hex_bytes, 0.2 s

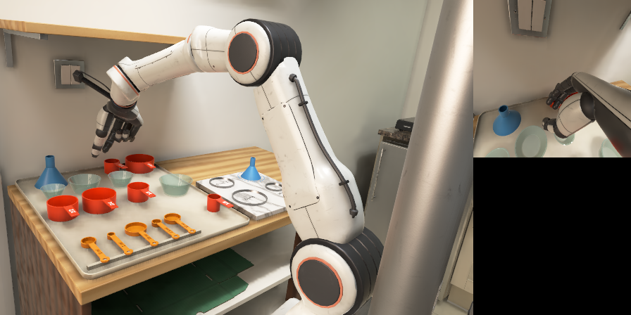R -372 329 1032, -39 92 3, -3 -4 100, 33, tips 21 39 176, 33 94 178, 9 94 178, -14 57 93, -31 56 84. Base. Camera 1328, 3 30 95, 100 -9 0

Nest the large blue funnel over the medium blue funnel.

A8273F90D7C089D893C19800800800800800800800800800800800800800800800800800800
